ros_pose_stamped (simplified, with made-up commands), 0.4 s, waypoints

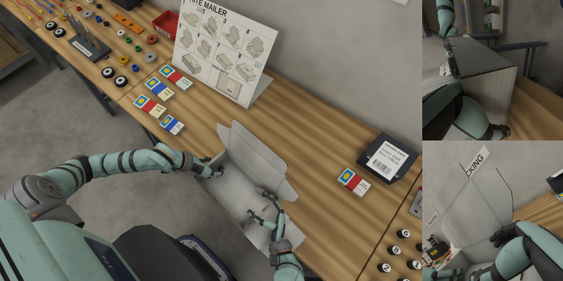R 424 -68 914, -2 100 -7, 100 2 8, 57, tips 15 6 105, 18 75 106, 4 74 106. L 439 135 876, 73 10 -68, -2 99 12, 37, tips 13 -15 105, 17 -64 105, 4 -64 105. Base. Camera 238 -137 1678, 29 38 -88, 69 -72 -8
right_pose: {position: {x: 0.4239, y: -0.0683, z: 0.9144}, orientation: {x: -0.492, y: -0.541, z: -0.497, w: 0.467}}
right_gripper: {position: 0.0565}
right_thumb: {thumb_x: 0.0150, thumb_y: 0.0056, thumb_z: 0.1053}
right_index: {index_x: 0.0180, index_y: 0.0753, index_z: 0.1058}
right_middle: {middle_x: 0.0035, middle_y: 0.0742, middle_z: 0.1056}
left_pose: {position: {x: 0.4387, y: 0.1347, z: 0.8762}, orientation: {x: 0.012, y: 0.917, z: 0.059, w: 0.395}}
left_gripper: {position: 0.0367}
left_thumb: {thumb_x: 0.0127, thumb_y: -0.0150, thumb_z: 0.1048}
left_index: {index_x: 0.0174, index_y: -0.0643, index_z: 0.1055}
left_middle: {middle_x: 0.0037, middle_y: -0.0642, middle_z: 0.1054}
base: {forward: 0.0000, left: 0.0000, turn_left: 0.000}

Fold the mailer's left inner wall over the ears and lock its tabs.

right_pose: {position: {x: 0.4242, y: -0.0685, z: 0.9138}, orientation: {x: -0.488, y: -0.543, z: -0.494, w: 0.472}}
right_gripper: {position: 0.0603}
right_thumb: {thumb_x: 0.0126, thumb_y: 0.0028, thumb_z: 0.1050}
right_index: {index_x: 0.0179, index_y: 0.0755, index_z: 0.1058}
right_middle: {middle_x: 0.0030, middle_y: 0.0762, middle_z: 0.1055}
left_pose: {position: {x: 0.4296, y: 0.1346, z: 0.9263}, orientation: {x: 0.011, y: 0.913, z: 0.056, w: 0.405}}
left_gripper: {position: 0.0390}
left_thumb: {thumb_x: 0.0124, thumb_y: -0.0126, thumb_z: 0.1048}
left_index: {index_x: 0.0173, index_y: -0.0641, index_z: 0.1053}
left_middle: {middle_x: 0.0037, middle_y: -0.0644, middle_z: 0.1054}
base: {forward: -0.0008, left: 0.0002, turn_left: 0.000}
